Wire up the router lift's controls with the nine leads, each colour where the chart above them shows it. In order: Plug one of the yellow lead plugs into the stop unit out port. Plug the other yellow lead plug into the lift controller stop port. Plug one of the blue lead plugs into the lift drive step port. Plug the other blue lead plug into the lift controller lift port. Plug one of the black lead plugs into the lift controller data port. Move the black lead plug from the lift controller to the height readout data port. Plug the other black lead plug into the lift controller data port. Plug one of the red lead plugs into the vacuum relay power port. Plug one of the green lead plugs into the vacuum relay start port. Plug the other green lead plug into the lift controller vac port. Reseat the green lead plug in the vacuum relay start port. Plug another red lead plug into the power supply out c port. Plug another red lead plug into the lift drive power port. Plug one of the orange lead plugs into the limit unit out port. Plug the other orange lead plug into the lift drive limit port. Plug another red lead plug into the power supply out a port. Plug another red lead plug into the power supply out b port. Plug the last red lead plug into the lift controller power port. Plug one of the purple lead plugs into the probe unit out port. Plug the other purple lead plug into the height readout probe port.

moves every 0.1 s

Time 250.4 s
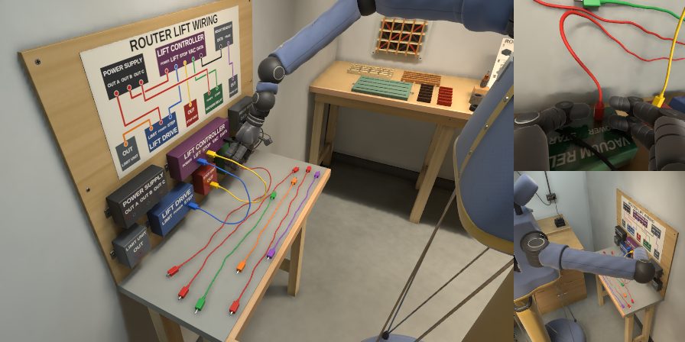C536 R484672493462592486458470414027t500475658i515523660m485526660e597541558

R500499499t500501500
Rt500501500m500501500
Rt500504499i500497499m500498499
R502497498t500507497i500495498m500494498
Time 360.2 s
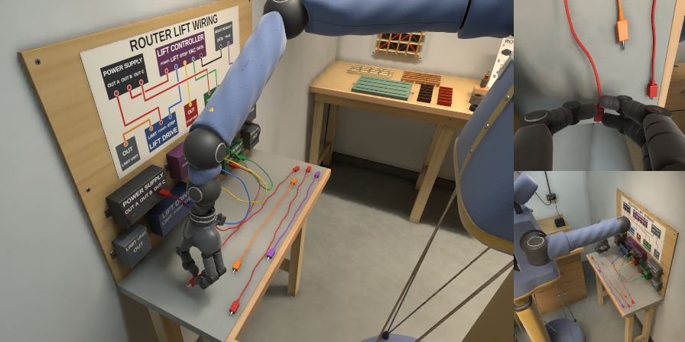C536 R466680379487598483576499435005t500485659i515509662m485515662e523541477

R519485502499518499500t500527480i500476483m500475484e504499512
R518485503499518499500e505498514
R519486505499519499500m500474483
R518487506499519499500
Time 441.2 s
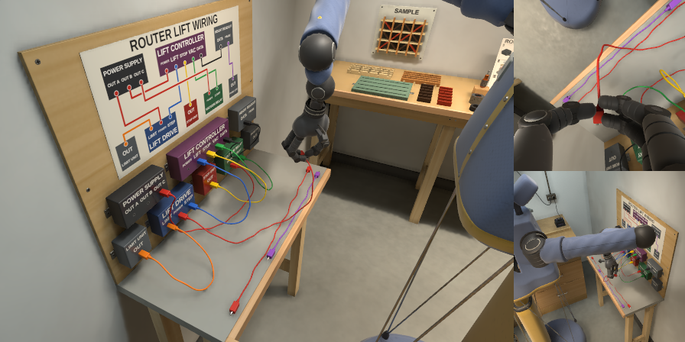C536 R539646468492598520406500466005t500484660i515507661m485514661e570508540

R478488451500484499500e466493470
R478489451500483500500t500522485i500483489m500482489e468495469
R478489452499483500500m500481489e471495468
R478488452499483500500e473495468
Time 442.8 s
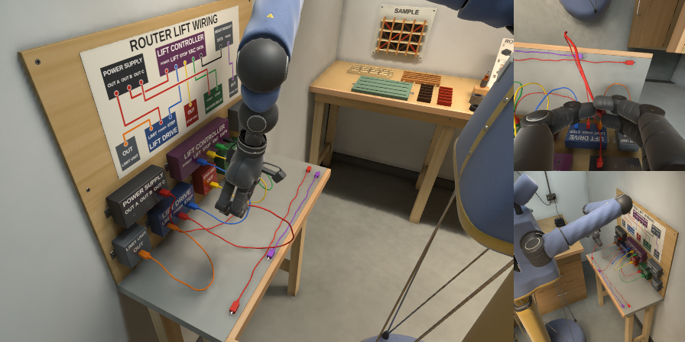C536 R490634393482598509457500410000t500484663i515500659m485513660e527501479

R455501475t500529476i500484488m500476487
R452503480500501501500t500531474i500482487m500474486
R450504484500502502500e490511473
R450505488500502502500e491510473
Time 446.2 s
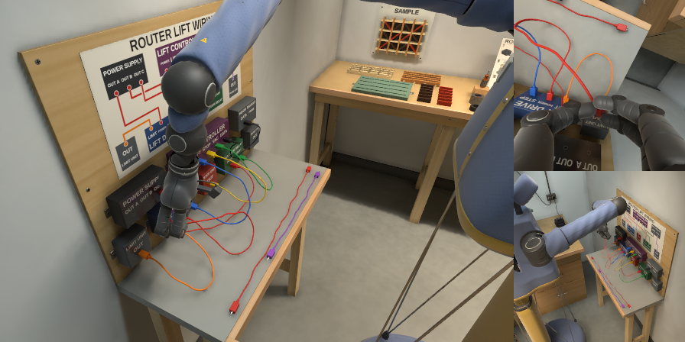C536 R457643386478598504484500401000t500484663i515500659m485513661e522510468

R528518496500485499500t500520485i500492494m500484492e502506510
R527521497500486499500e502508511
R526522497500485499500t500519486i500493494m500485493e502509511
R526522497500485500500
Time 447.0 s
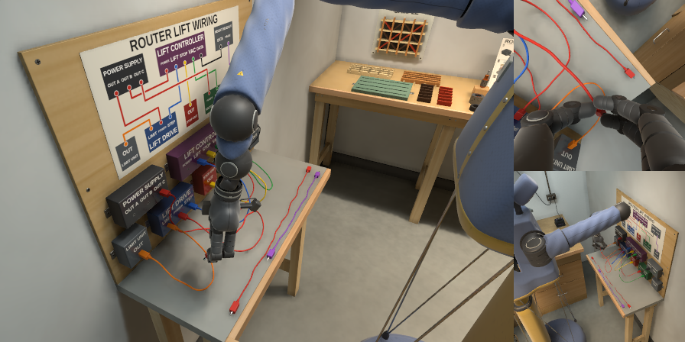C536 R478661384480598495526500403000t500484663i515500659m485513661e523518475

R515525498500492500500e500517504
R510525499500495500500e499518501
R507525499500496500500e499518500
R507526500500497500500e499520500
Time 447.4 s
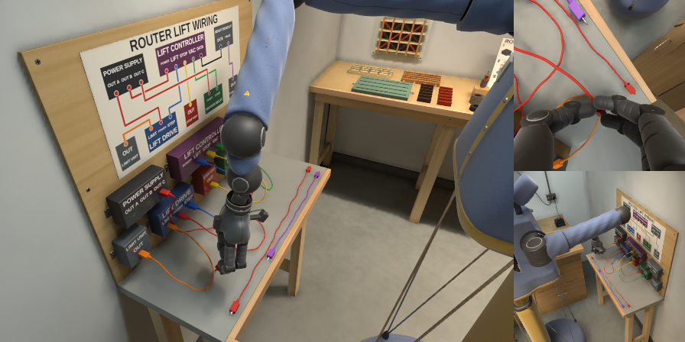C536 R483672384480598493535500406000t500484663i515500659m485513661e523524475

R506525500500497500500e499520500
R506523500500497500500e499518500
R505520500
R503516499500499500500
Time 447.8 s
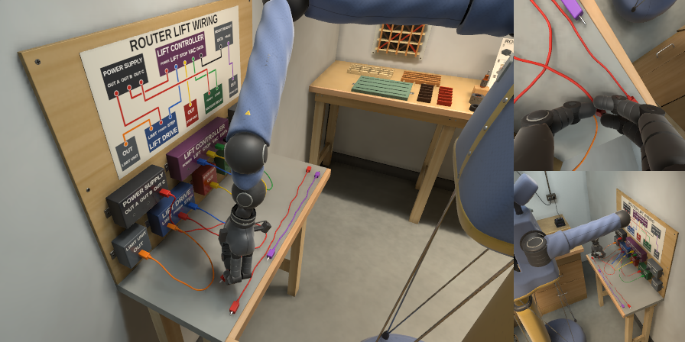C536 R486683384481598492538500408000t500484663i515500659m485513661e523532475

R501512499
R501511499
R501510499
R501510499
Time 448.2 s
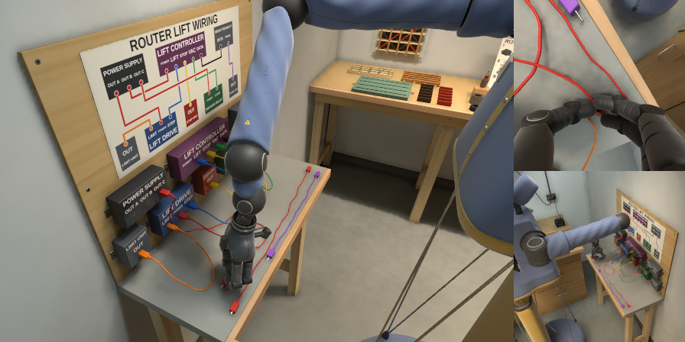C536 R486688384481598492538500408000t500484663i515500659m485513661e523536475

R500507499
R500505499t500520485i500492494m500484493
Rt500523483i500490492m500482491
R500503498500500500500t500525481i500488491m500481491
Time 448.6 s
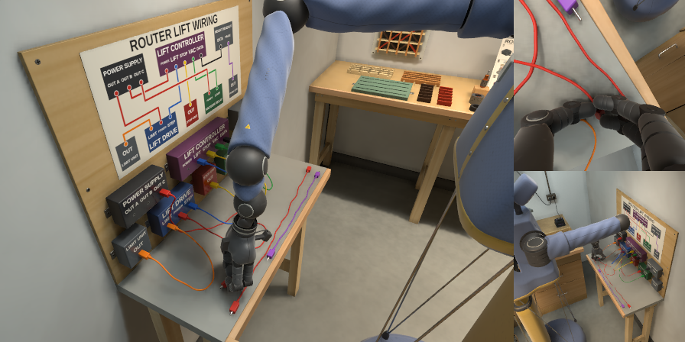C536 R486690384480598492538500408000t500483663i515500659m485511658e523538475

Rt500528478i500486489m500480492
Rt500530476i500484488m500480492
Rt500527478i500487489m500484495
Rt500522483i500487493m500495501
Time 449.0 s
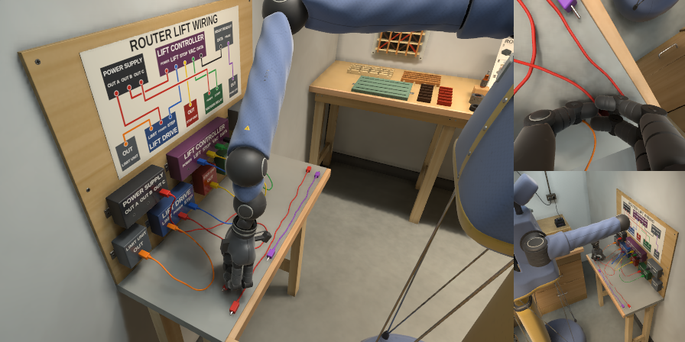C536 R486690384480598492539500408000t500487662i515502658m485497652e523538475

Rt500520485i500488494m500498502
Rt500513489i500495497m500504503
Rt500500494i500509500m500516505
Rt500490498i500519502m500523506
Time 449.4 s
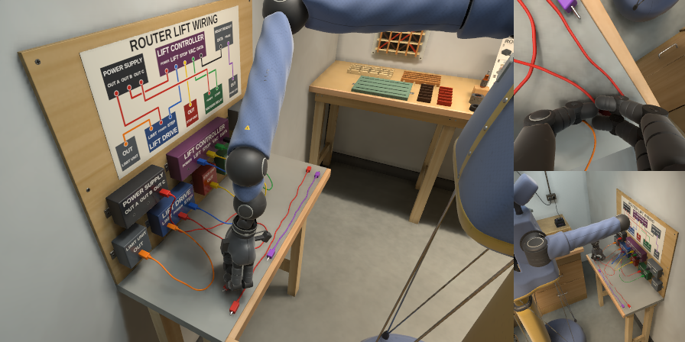C536 R486690384480598492539500408000t500487661i515504657m485502655e523538475

Rt500488497i500520503m500522505
Rt500489500
Rt500496499i500506500m500505500
Rt500499500i500501500m500501500
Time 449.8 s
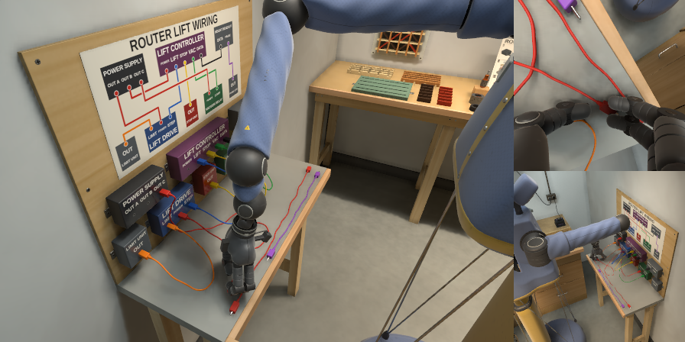C536 R486690384480598492539500408024t500476658i515523660m485523660e523538475

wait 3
R500500499
hold
hold
R501500499
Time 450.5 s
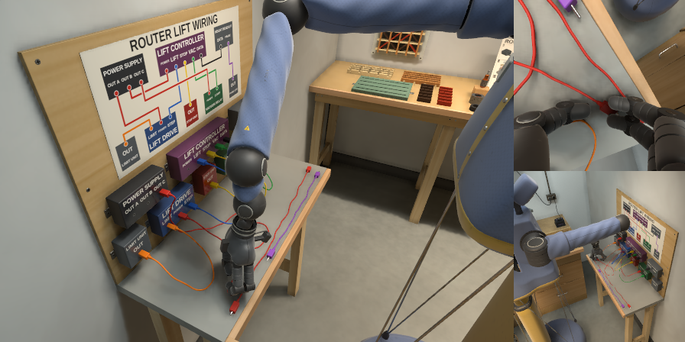C536 R486691384480598492538500408024t500476659i515522660m485523660e523538475

hold
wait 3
R500498499
R500495499
R500491499500497500500
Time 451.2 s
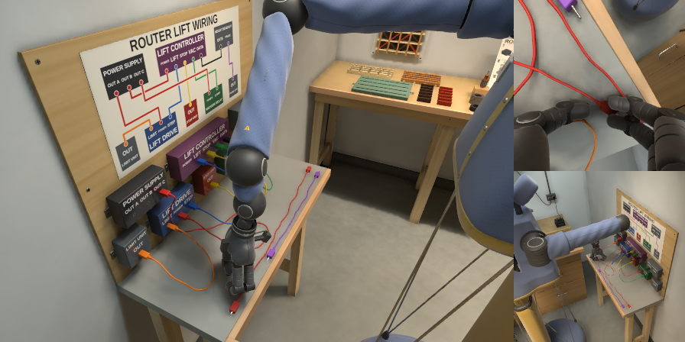C536 R486690384480598492539500408024t500476659i515522660m485523660e523538475

R500488499500494500500e500488501
R499490499501489500500e498487500
R498494498501484500500
R497496497500482500500
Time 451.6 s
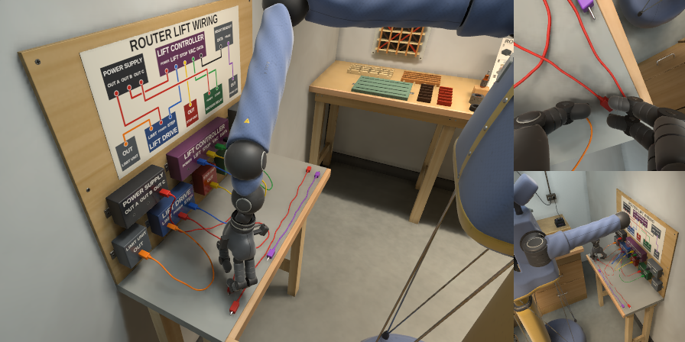C536 R485687384482598489552501415024t500476659i515522660m485523660e523533475

R497496498500482500500e505509514
R498497498500485500500
R499498499500490500500
R500498499500495500500
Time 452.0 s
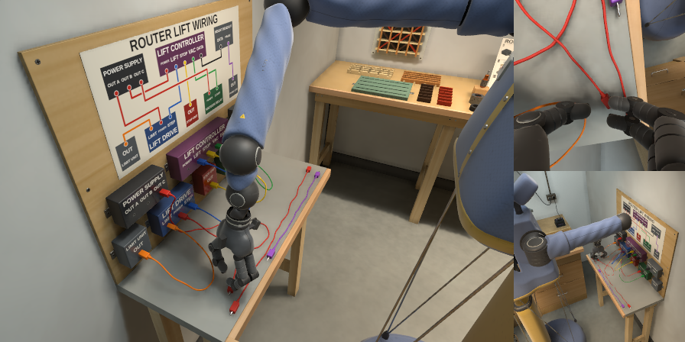C536 R484686383484598486569501428024t500476659i515522660m485523660e524534478

R501499498
hold
R500499499500500500500
hold
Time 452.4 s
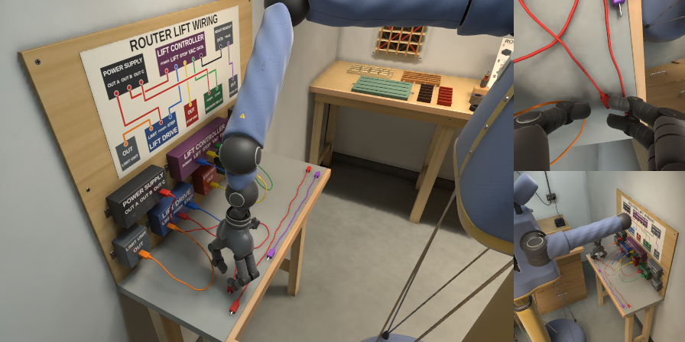C536 R484686383485598485570500429024t500476659i515522660m485523660e524534478

hold
R501499498500495500500
R502500498500489500500
R502500498501485500500e503509508
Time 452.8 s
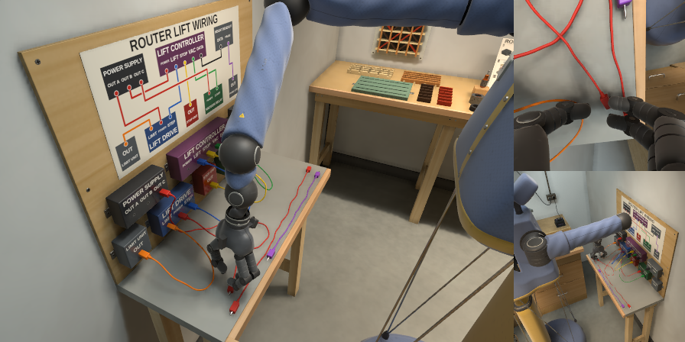C536 R484686383486598484575500434024t500476659i515522660m485523660e524533478

R503499498501482500500e504513510
R503500498500481499500
R502499497500481499500
R503500496500481500500
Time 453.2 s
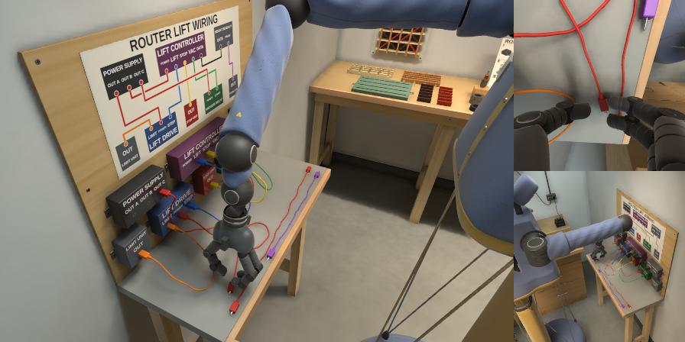C536 R485686383491598481590500457024t500476659i515522660m485523660e524535480

R503500497500481500500e499501498
R502500499501484500500e501507502
R502499499500487500500
R501498499500493500500
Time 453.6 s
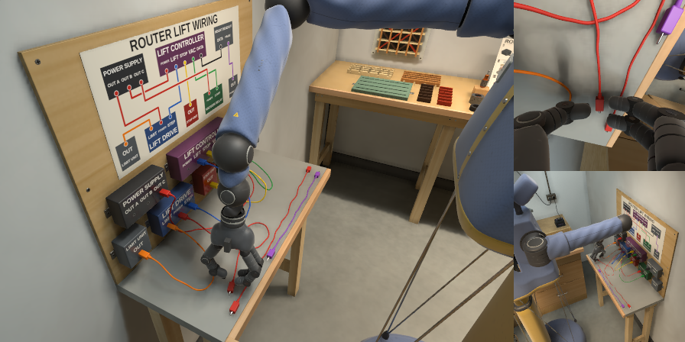C536 R486686382495598480598500480024t500476659i515522660m485523660e524536480

R501500498
hold
hold
hold
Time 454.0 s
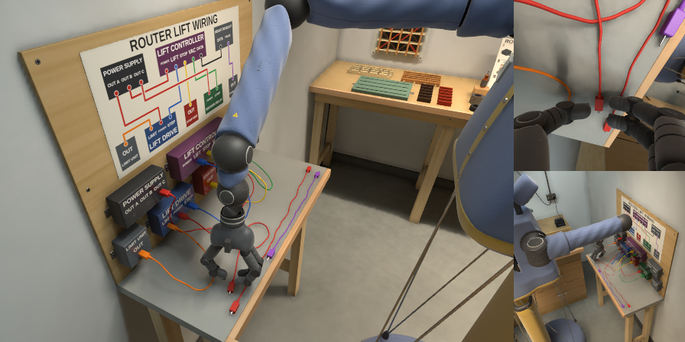C536 R486686382496598480598500482024t500476659i515522660m485523660e524536480

R501505499
R502510500500499500500
R502513500
R500512500
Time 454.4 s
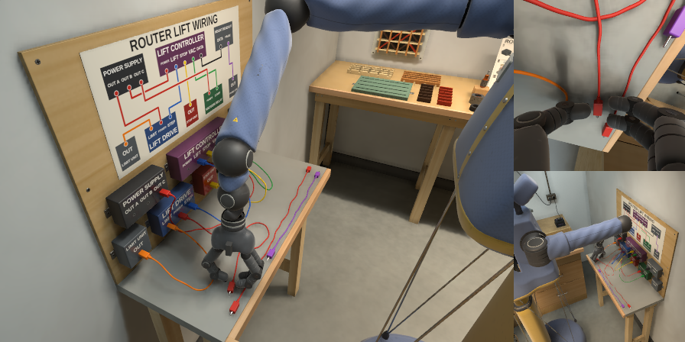C536 R487690382496598479598500483024t500476659i515522660m485523660e524538479

R500510499
R501507499
R501504498
hold
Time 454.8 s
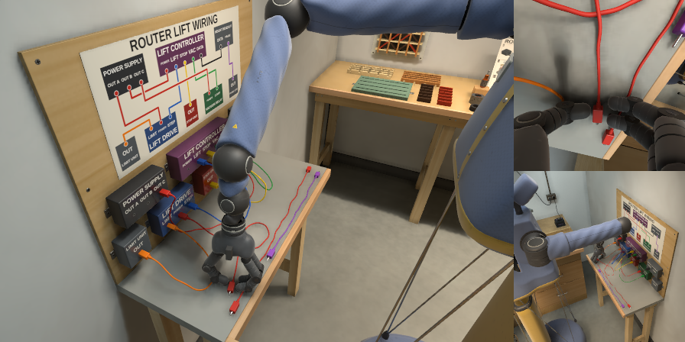C536 R487693382496598479598500482024t500476659i515522659m485523660e524541479

hold
Rt500506500i500497501m500495500
R500500499
Ri500497501
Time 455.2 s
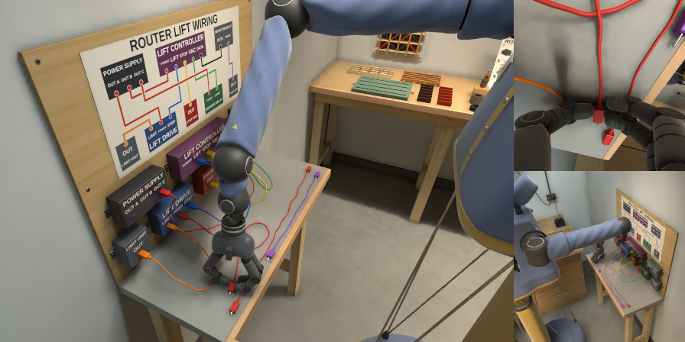C536 R487693382497598480598500482016t500481659i515519659m485519660e524541478

Rt500503500i500497501m500495500
Rt500503500i500497501m500495500
Ri500497501m500499500
Rt500498500i500497502m500501500
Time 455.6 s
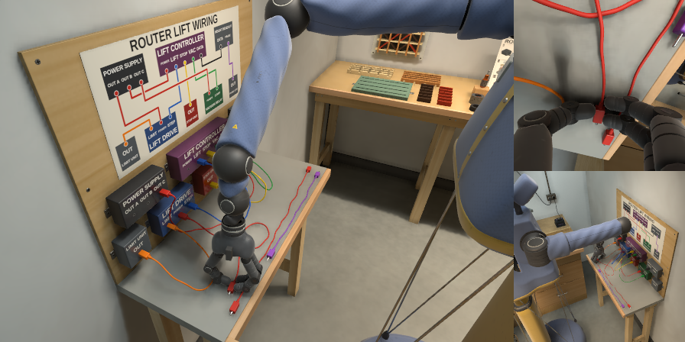C536 R487693382496598480598500482011t500483659i515516659m485517660e524541478

Ri500497502
Ri500496501
Ri500496501
Ri500496501
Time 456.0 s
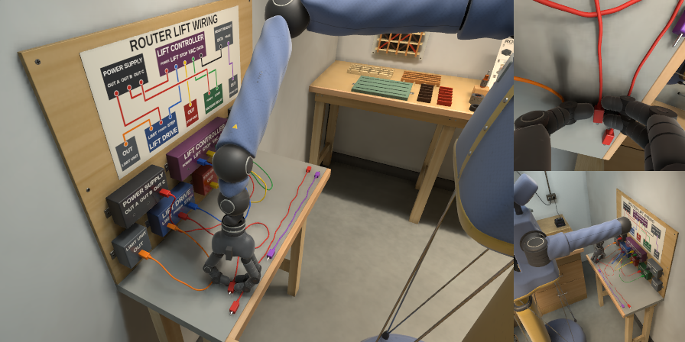C536 R487693382496598480598500482012t500480659i515512659m485517660e524541478

Ri500496501
Ri500499501
Rt500511494i500494497m500492496
Rt500521488i500487492m500484492
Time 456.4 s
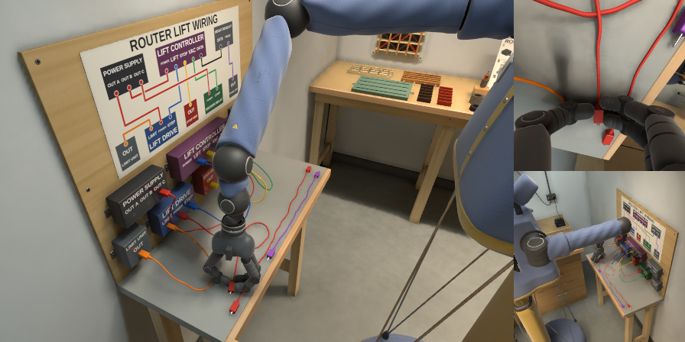C536 R487693382496598480598500482008t500482658i515509659m485516660e524541478

Rt500526482i500481487m500478487
Rt500525483i500481488m500479488
R501499499i500480488m500479488
hold
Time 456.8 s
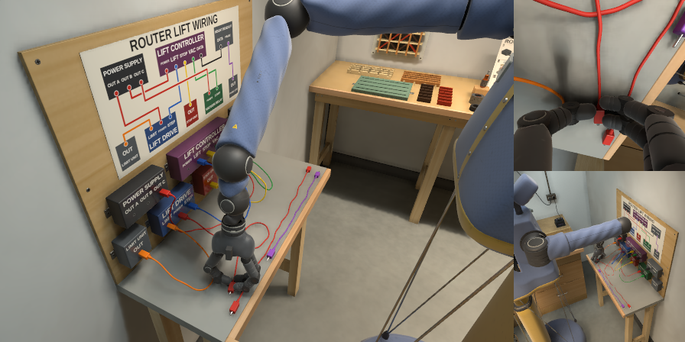C536 R487693382496598480598500482006t500484658i515509659m485515659e524541479

Ri500481489
R501498499t500521486i500483491m500482490
Rt500519488i500485492m500484492
hold
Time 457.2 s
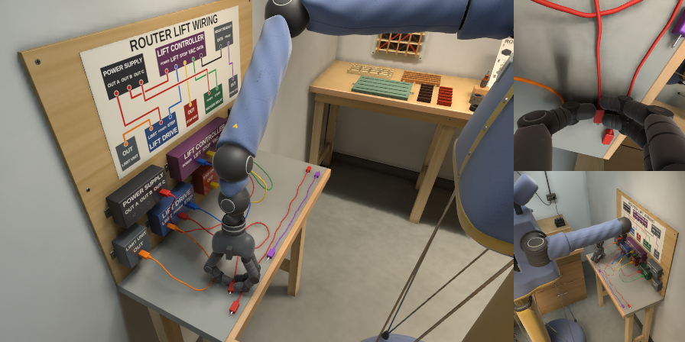C536 R487693382496598479598500482006t500484659i515509659m485515660e524541479

R500498499m500484492
hold
hold
hold
R501495499
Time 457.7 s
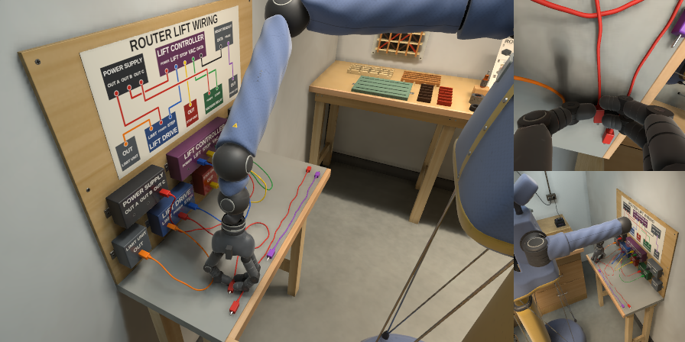C536 R487693382496598479598500482006t500483659i515509660m485515660e524541479

R500489498500501500500
R499481498500504500500
R498476499500508500500
R495473498500514500500
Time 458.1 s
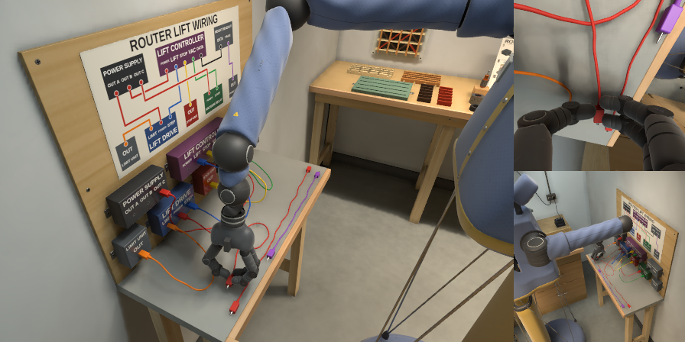C536 R486685382494598480597500474006t500483659i515509660m485515660e525537481

R494473497500517500500
R494474497500519500500t500521486i500484490m500483490
R494474498501519500500t500523484i500482489m500481489e501491503
R494474497500519500500t500525482i500480488m500479488e500489501
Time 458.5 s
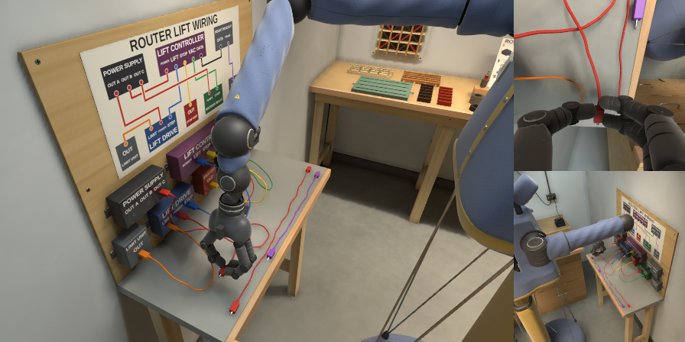C536 R483674382489598482586500449006t500484659i515509660m485515660e526533484

R493473497500519500500t500526481i500479487m500478487
R491475498500519500500
R490475498500519500500t500527480m500477486
R488478499500519500500
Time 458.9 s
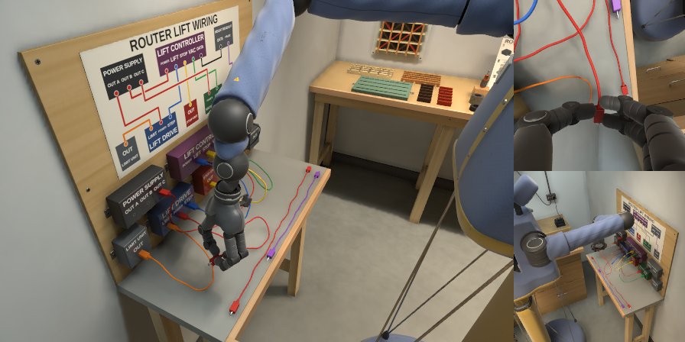C536 R479663382485598485568500427006t500484659i515509660m485515660e526529484

R486478499500519500500
R486478499501519500500
R486478498501519500500e497492492
R486479498500519500500e497490491
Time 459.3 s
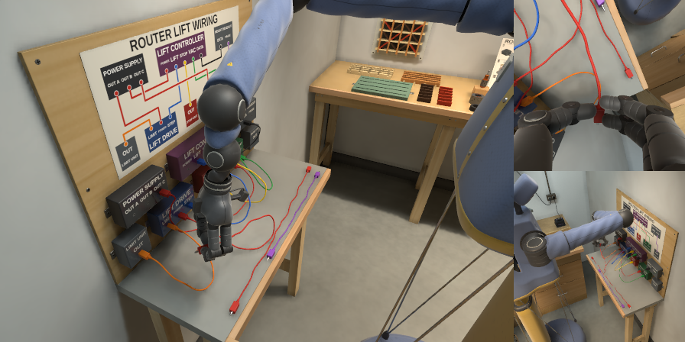C536 R472654382482598490545500411005t500484659i515509660m485515660e525526482

R486478499500520500500e497492491
R487480499500520500500e497495491
R485478500501519500500
R483482500501519500500
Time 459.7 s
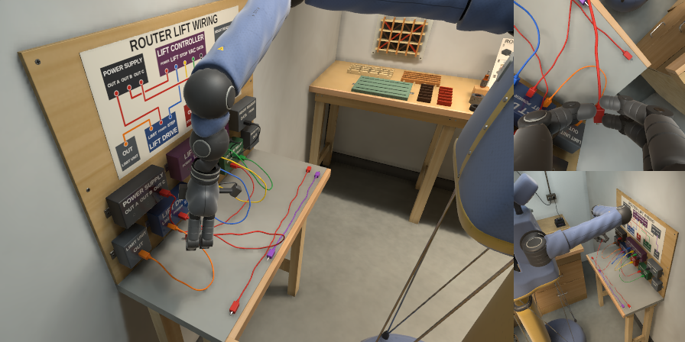C536 R466646382480598496518500402005t500484659i515509660m485515660e524522478

R481486501500519500500
R479489501500519501500
R478490502501519501500t500526481m500478487
R478490502501519500500t500523484i500481489m500480489
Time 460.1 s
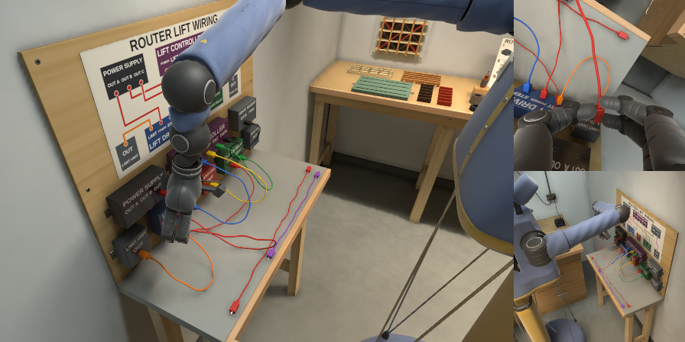C536 R457642384480598502489500401005t500484659i515509660m485515660e522522473

R477491503500519500500t500520487i500484491m500483491
R476493504500519501500
R474496506501518502500i500483490m500482491e495504482
R474499507501515502500e495502481
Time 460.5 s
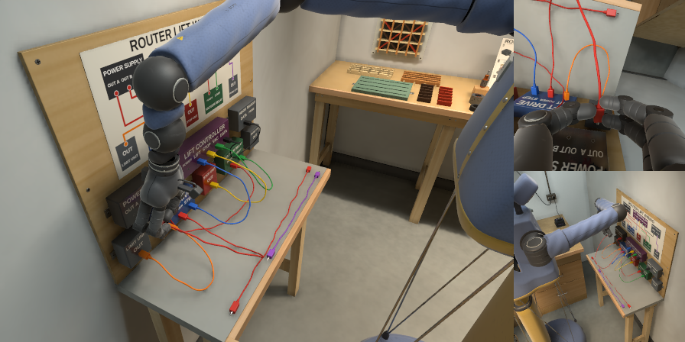C536 R446640386480598507464500407006t500484660i515509661m485515661e520523467

R475501508501511502500t500522485i500482489m500481490e496505485
R481500508501506502500m500481489
R488500505
R495500502
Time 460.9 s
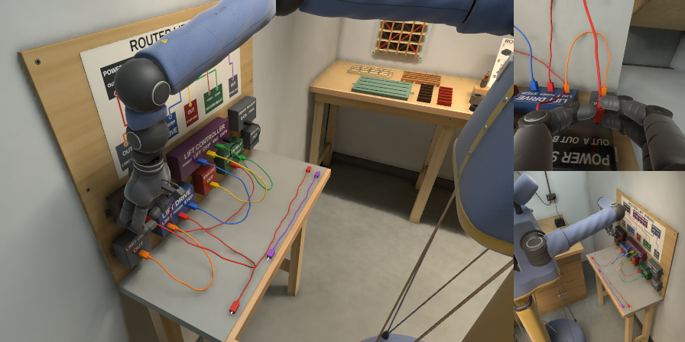C536 R438641389480597510456500410005t500484660i515509661m485514661e519524462

R499499500500500500500t500521486i500483489m500482490
hold
hold
hold
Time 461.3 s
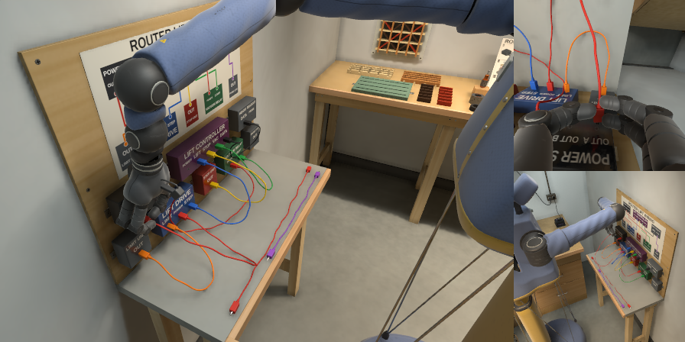C536 R438641389480597510456500410005t500484660i515509661m485514661e519524462

hold
R499499501
R496500503
R494500503500499499500
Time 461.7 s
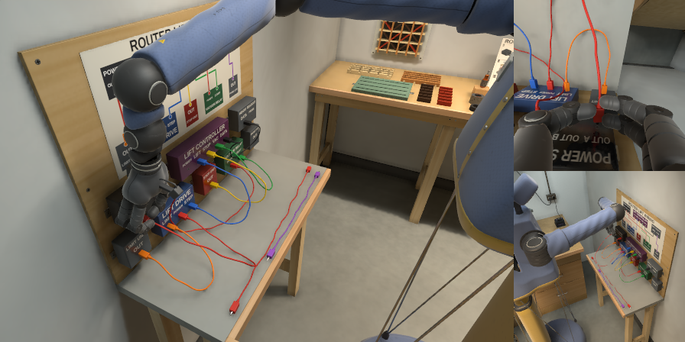C536 R437641390480598510456500410005t500484660i515509661m485514661e519524462

R493500503
R494499503
R494499503
R495499503
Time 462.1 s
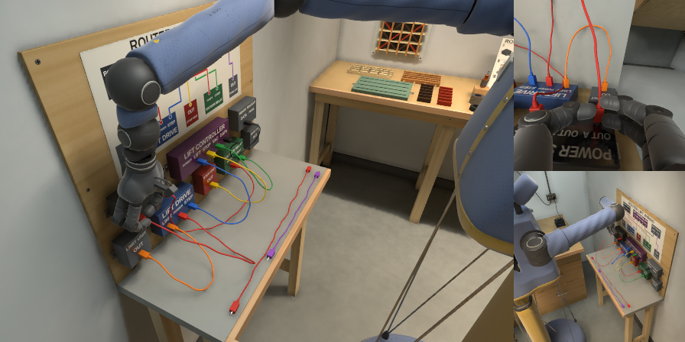C536 R434641391481598509457500410005t500484660i515509661m485514661e519525461

R494499503t500523483i500481487m500480488
R492499504t500526481i500479486m500478487
R490499505t500528479i500477484m500476485
R489499506
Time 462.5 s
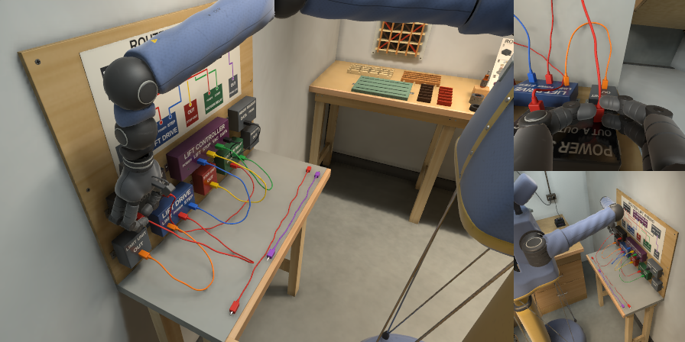C536 R433641392481598509457500410005t500484660i515509661m485514661e519525461

R490499505
R490500505
hold
R493500504
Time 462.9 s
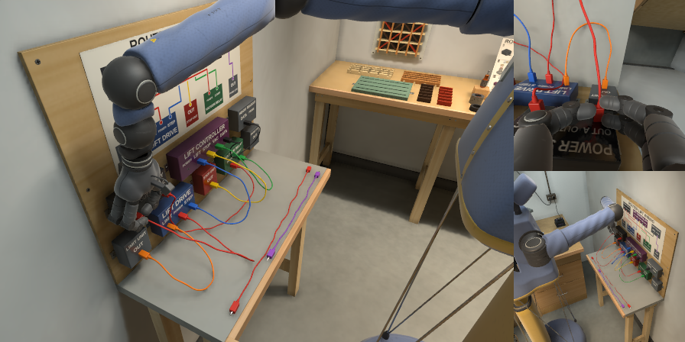C536 R432641392481598509458500409005t500484660i515509661m485514661e519525460

R497500502
R499500501
R501500500
hold
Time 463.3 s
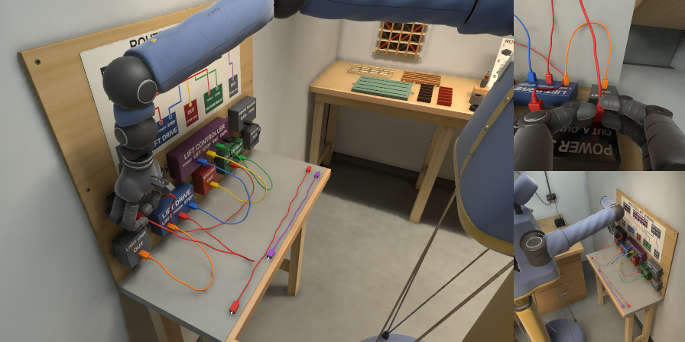C536 R433641392481598509457500410005t500484660i515509661m485514661e519525461

hold
hold
R501500500
R502499499
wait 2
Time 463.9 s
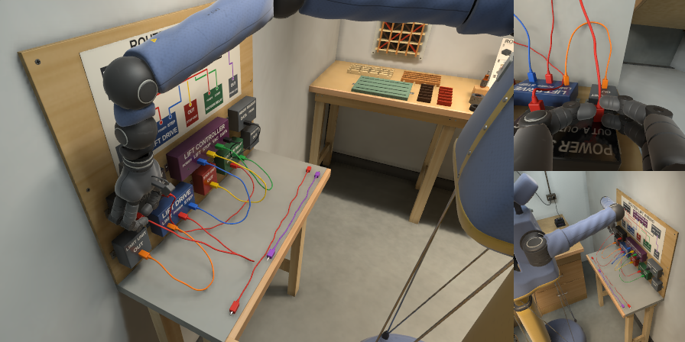C536 R433641392481598509457500410005t500484660i515509661m485514661e519525461

hold
Rt500525481i500480486m500479486
Rt500513490i500493493m500490493
Rt500498497i500508498m500503498
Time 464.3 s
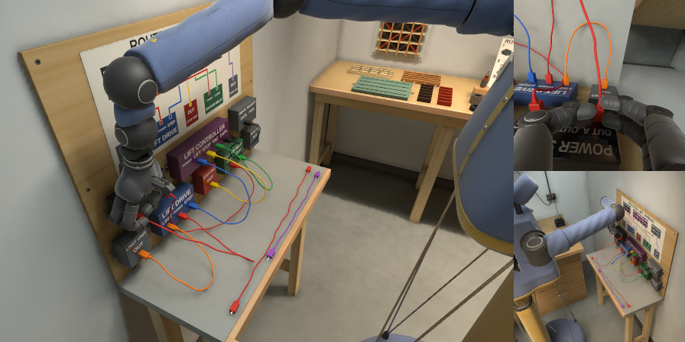C536 R433641392481598509457500410006t500484660i515510660m485515661e519525461

Rt500492499i500513499m500508499
Rt500491499i500514500m500509499
Rt500492501i500509501
Rt500498500i500503500m500502500
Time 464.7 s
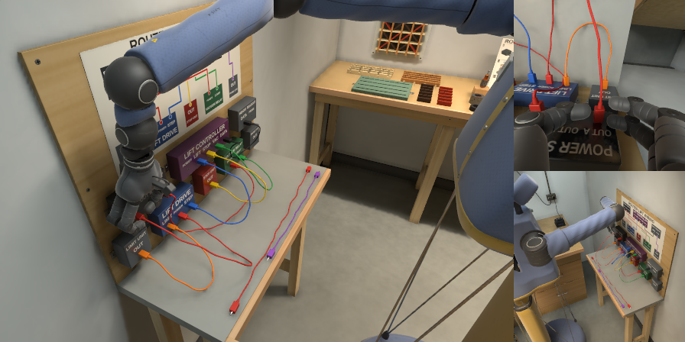C536 R433641392481598509457500410025t500475658i515523660m485523659e519525461

hold
Rt500501500i500499500
hold
R500499500
hold
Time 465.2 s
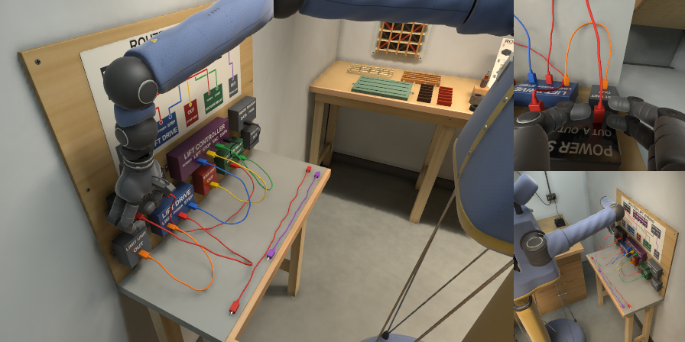C536 R433641392481598509457500410024t500476658i515522660m485523660e519525461

R501497499
R503493498
R506488496500499500500e501492501
R512485492500496500500
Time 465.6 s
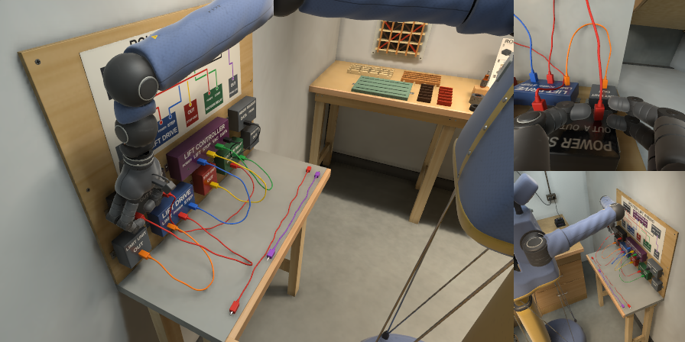C536 R433639392481598509458500409024t500476658i515522660m485522660e519523462

R521485485500492500500
R530488478500486500500
R537493474500482499500
R540495472500481499500e502493506
